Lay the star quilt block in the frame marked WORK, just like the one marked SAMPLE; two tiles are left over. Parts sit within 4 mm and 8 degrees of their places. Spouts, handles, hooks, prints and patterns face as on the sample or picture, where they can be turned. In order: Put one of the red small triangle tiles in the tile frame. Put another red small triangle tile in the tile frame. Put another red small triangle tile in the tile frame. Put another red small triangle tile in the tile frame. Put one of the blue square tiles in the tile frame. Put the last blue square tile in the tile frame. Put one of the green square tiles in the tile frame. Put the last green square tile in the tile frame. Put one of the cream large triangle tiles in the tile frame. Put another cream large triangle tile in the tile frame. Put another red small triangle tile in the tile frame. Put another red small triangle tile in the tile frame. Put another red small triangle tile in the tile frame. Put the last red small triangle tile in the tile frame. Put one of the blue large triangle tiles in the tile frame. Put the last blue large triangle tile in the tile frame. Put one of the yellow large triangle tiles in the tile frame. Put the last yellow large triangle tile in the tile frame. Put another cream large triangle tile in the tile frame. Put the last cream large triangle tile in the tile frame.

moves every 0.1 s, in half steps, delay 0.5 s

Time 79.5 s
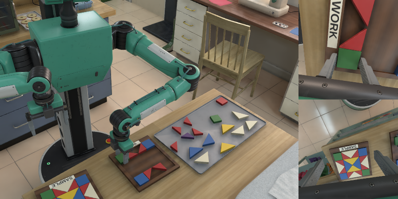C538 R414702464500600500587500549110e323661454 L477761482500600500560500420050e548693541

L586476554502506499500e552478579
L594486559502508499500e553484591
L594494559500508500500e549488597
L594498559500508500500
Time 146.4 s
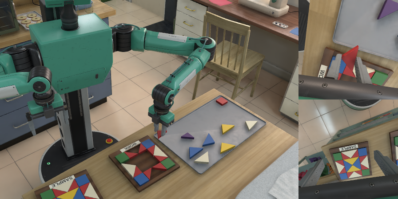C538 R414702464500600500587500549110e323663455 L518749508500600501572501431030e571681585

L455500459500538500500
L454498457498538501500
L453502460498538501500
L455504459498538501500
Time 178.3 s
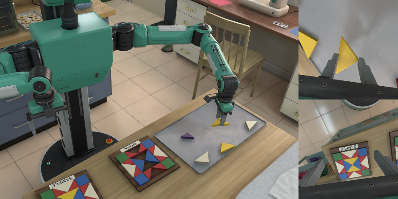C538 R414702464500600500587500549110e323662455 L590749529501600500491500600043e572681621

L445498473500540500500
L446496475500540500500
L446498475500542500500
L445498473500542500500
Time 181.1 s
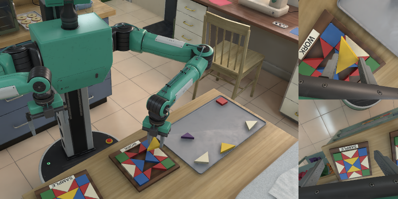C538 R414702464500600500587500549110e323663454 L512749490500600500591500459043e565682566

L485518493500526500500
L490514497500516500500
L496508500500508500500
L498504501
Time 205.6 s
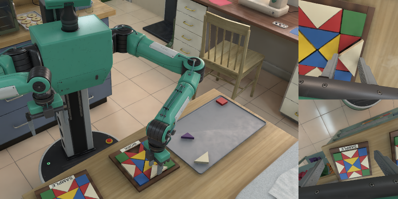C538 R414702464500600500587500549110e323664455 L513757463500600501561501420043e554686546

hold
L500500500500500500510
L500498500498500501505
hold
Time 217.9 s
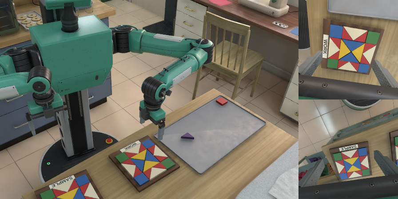C538 R414702464500600500587500549110e323664455 L508726488499600501560501420110e563672563

L501498502
Le500494500
hold
hold
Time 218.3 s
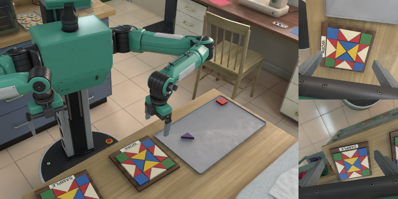C538 R414702464500600500587500549110e323664455 L514718487499600501560501420110e564669565

hold
hold
hold
hold
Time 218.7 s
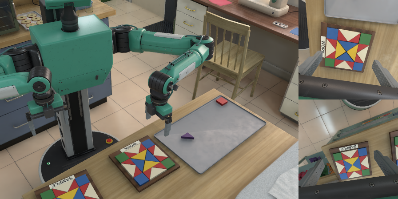C538 R414702464500600500587500549110e323664455 L514718487499600501560501420110e564669565

hold
hold
hold
hold
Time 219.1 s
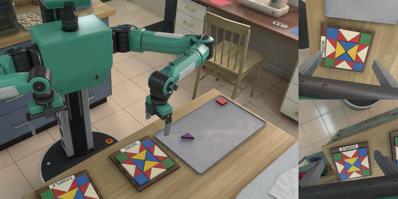C538 R414702464500600500587500549110e323664455 L514718487499600501560501420110e564668565

hold
hold
hold
hold
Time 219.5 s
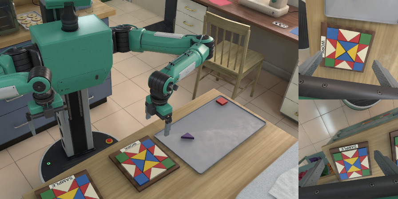C538 R414702464500600500587500549110e323663455 L514718487499600501560501420110e564668565

done
